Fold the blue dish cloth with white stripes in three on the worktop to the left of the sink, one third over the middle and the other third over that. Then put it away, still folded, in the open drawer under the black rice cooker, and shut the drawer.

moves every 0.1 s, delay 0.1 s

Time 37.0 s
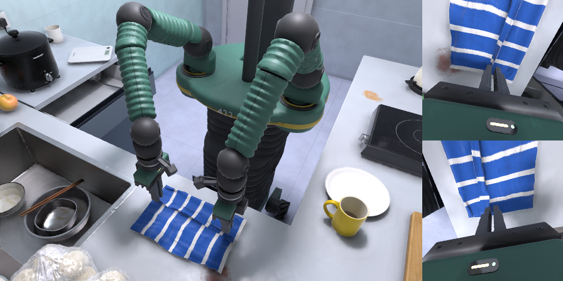C544 R462698396500600500457500410008e450581459 L514699370499600500543501591008e548571412

R510501520 L509500520e502494506
R505500509 L504500509e500499502
R501499503500500500503 L502500503500500499503e499501499
R500499501500500500503 L500499501500500499503
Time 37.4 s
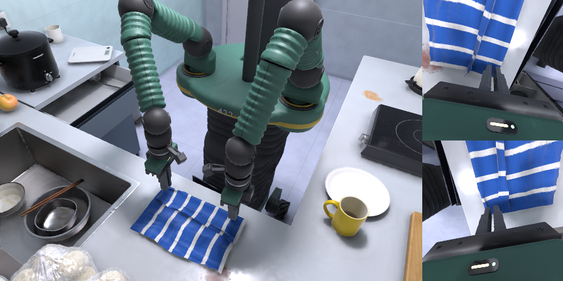C544 R465699404500600500457500410008e451579461 L518699377499600500542500591008e549569414

R500499501500500500496 L500499501500500500497
hold
hold
hold
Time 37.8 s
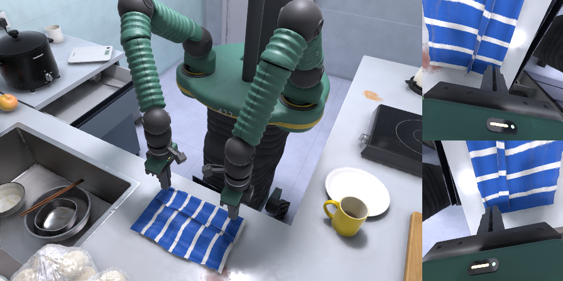C544 R465699404500600500457500410004e451579461 L518699377500600500543500590005e549569414

R502500499 L497499502
R504501499 L492501503
R507503498499501501500 L486503505499501500500
R509504497499502501500 L482504507499502501500
R509505496499502501500 L479504508499503501500
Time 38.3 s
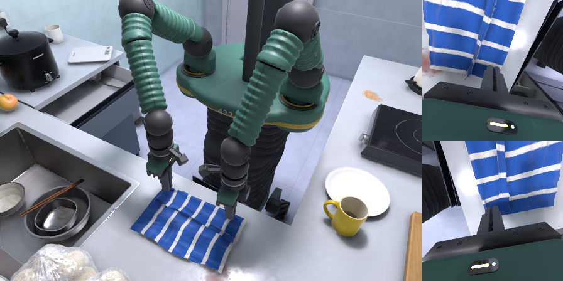C544 R467701402499600499456499410004e452579459 L512701378499600499544501590005e545570414

R510506496498502500500 L479505508498502501500
R509507497498502500500 L482506507498502501500
R506507498499502501500 L486507506
R503507499 L492507504
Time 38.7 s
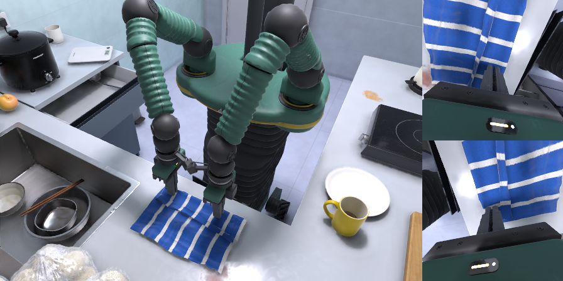C544 R471704401499600498454497411004e455581456 L505703381498600497546503589005e540573415

R502507500 L498507501
R501505501 L500505500
R501503500500500500506 L500503500500500500505
R500500499 L500500500
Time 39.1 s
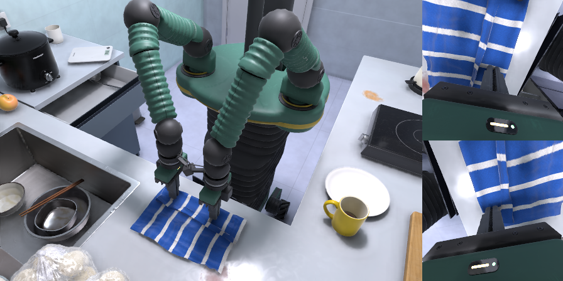C544 R471707400498600498453497412009e455582454 L503707381498600497546503589009e539575414

R499499499500500500513 L500499499500500500513
R498499497 L498499497
R497499495500500499513 L497499495500500500513
R497499494e493509498 L497499494
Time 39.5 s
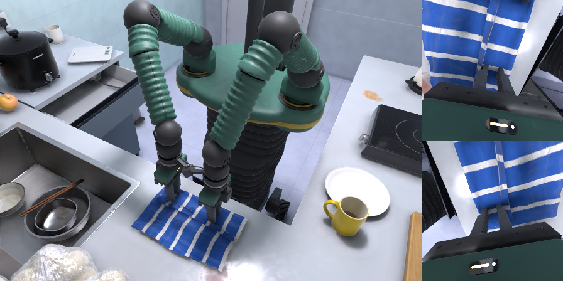C544 R470707399498600498453497412029e454584454 L503707380498600498547503588029e538576413

R497499494500500500513 L497499494500500500513
R496499494 L497499494
R497499494500500500512 L497499494501500500512
R497499494 L497499494
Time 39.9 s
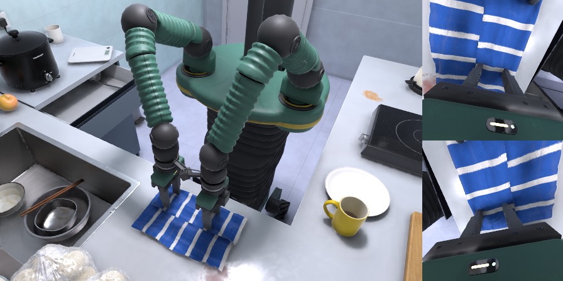C544 R469707396499600498453498412055e453586453 L501707377499600498546502588055e538577411

R497500494501500500510 L497499494500500500509
R497499495 L497499495500500500500
R498499496 L498499496
R499499498500500500500 L499499498
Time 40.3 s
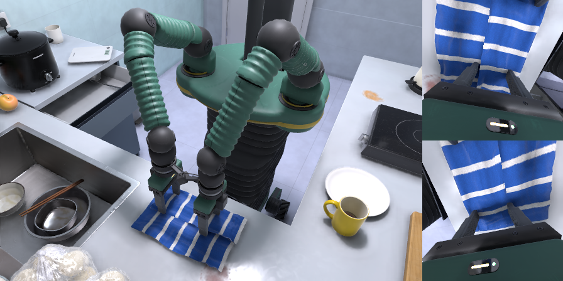C544 R468707394499600499453499412070e452588452 L500707375499600499546501589070e538579410

R500499499 L499499499500500500500
hold
R500499500500500500497 L500498501500500500497
R500494501 L501494501500500500496
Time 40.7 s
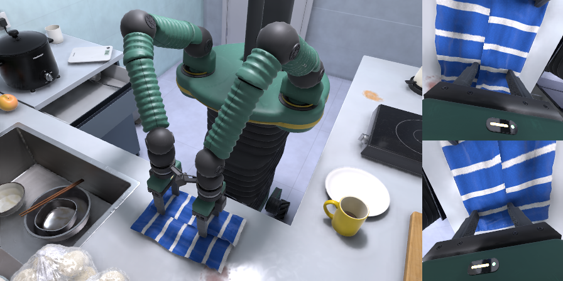C544 R467707393499600500453499412070e452589452 L500707374499600500547501589069e538579410

R500489500500500500490 L501489500500500500493
R498483496 L500483495500500500495
R494480490500500500492 L500480487500500500492
R489486481 L500486477
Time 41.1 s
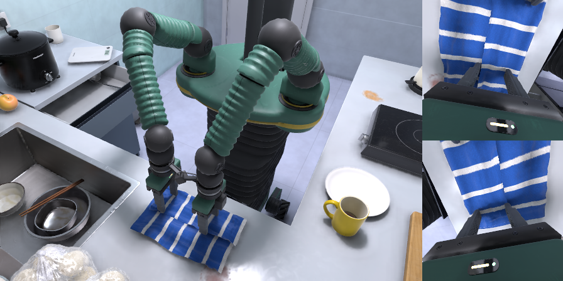C544 R466701391499600500453500412052e452587453 L499701371499600500547501589051e540577410

R485495474500500500491 L499495469500500500491
R483500470 L499499465
R483500470500500500492 L499499465500500500492
R484498472 L499499467
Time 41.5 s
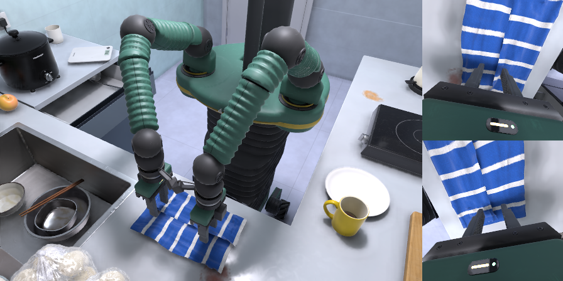C544 R459700379500600501453501412035e452596448 L499700357499600500546500589034e541584404

R485498475500500500496 L499498470500500500497
R488498481 L499498477
R493499488 L500499486
R497499495499500501500 L500499494
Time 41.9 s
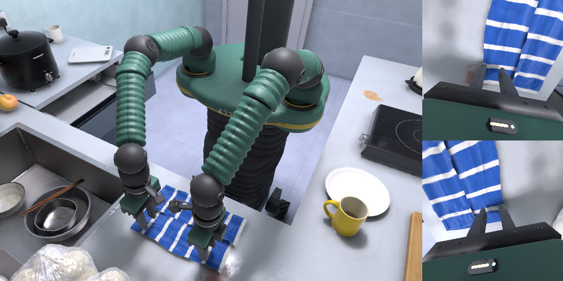C544 R454700370501600501453501412031e454604443 L498700347500600501546499589031e541591399

hold
hold
hold
hold
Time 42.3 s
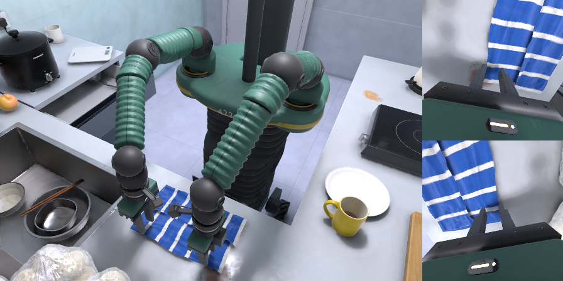C544 R454700369500600500453500412031e454604443 L498700346499600501546500589031e540591399

R499506501500499500500 L499506502
R498514501 L499513503500499500500
R498516501500499500500 L499516503
R499513500499499500500 L499514502499499500500
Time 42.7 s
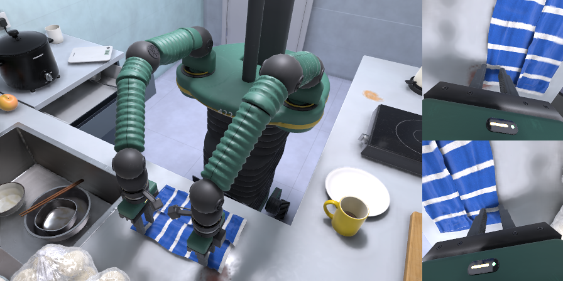C544 R453704369500600501454501411031e454608442 L498704346500600501546500589031e539594398

R500509501 L499509502499499500500
R500504501 L500504502
R500502501
R500502502500500500490 L501502501500500500490
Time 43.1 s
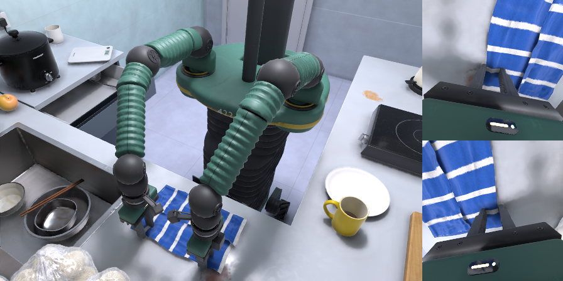C544 R453707369500600500455500411031e454609442 L498707347500600500545501589031e539595398

R501502503500500500490 L502502502501500500490
R501502504500500500492 L502502504501500500490
R502502505 L503502505500500500493
R502502505500500500491 L503502506500500500490
